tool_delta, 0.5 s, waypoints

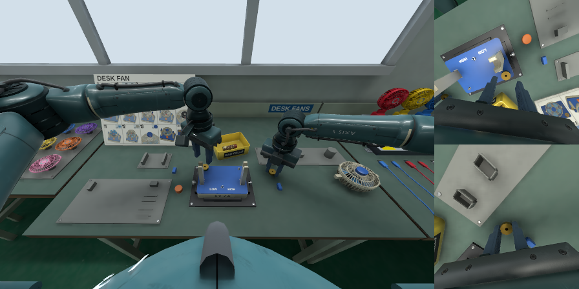R 205 430 333, 0 100 -1, 82 -1 -58, 24. L -45 343 324, 0 100 0, -80 0 59, 39. Base. Head 0 42. Camera 448, 0 67 74, 100 0 0

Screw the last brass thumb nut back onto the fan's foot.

R500500500500500500489 L522507455500500432500 B500500500 E500500
